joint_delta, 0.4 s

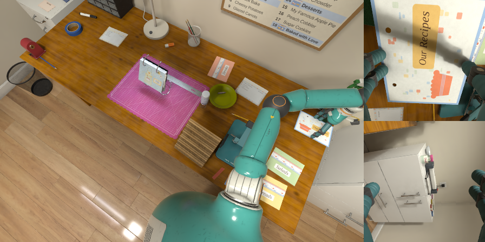R joints 16 87 -12 142 12 3 63, 397 -122 184, 47 87 -14, 17 7 98, 120, tips 0 -69 145, 12 68 146, -12 68 147. L joints 51 91 -12 71 95 -104 63, 457 567 144, -7 -14 -99, -40 -90 15, 99, tips 0 59 146, 12 -57 146, -12 -57 147. Torso joints 383. Base. Camera -120 212 948, -6 34 -94, 99 15 -1

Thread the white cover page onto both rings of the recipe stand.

R494505515504504500503500i500500500m500500501 L483520524667609544553485t500492501i500508501m500506501 T497 B500500500
